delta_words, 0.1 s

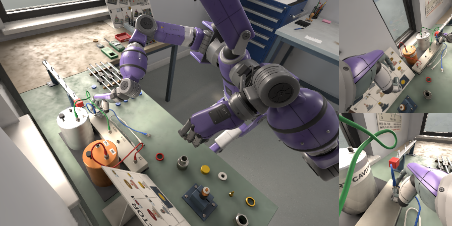R -266 676 588, -35 84 -41, -80 -4 60, 2, tips 18 34 107, 19 57 109, 6 45 63, -10 43 56. L 115 403 300, -5 99 13, 94 0 33, 13, tips 17 -27 106, 17 -67 107, 7 -44 74, -10 -40 66. Base. Camera 720, 8 73 68, 99 -11 0

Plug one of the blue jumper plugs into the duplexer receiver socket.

R down 3 tipaway 0 close 2t500507497i501494497m500499500r500500500 L right 0i500500500m500500500r500500499 B500500500
